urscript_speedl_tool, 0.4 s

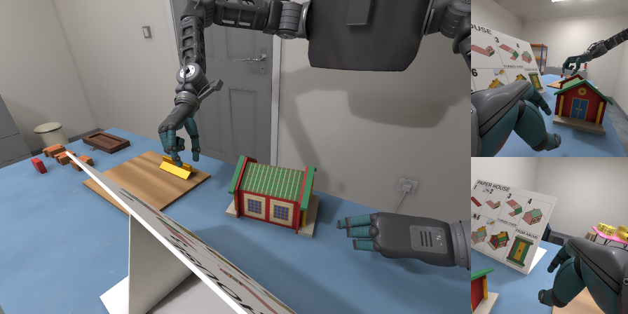R -130 277 502, 20 90 -39, -58 -22 -79, 21, tips 15 22 124, 15 73 126, 6 43 74, -10 40 66. L 204 342 326, -32 66 68, 94 33 11, 24, tips 15 -20 124, 15 -74 126, 6 -43 74, -10 -40 66. Base. Camera 397, -3 48 87, 100 5 0

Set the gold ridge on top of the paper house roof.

speedl(in_tool([-0.118, -0.058, -0.097, 0.25, -0.65, 0.09]), a=5) # right
rq_move(197) # right
set_thumb([0.000, 0.000, 0.000]) # right
set_index([0.000, 0.000, 0.000]) # right
set_middle([0.000, 0.000, 0.000]) # right
set_ring([0.000, 0.000, 0.000]) # right
speedl(in_tool([-0.049, 0.012, -0.072, -0.27, -0.31, -0.24]), a=5) # left
rq_move(200) # left
set_thumb([-0.001, -0.003, 0.000]) # left
set_index([0.000, 0.000, 0.000]) # left
set_middle([0.000, 0.000, 0.000]) # left
set_ring([0.000, 0.000, 0.000]) # left
set_base([0.000, 0.000, 0.000])
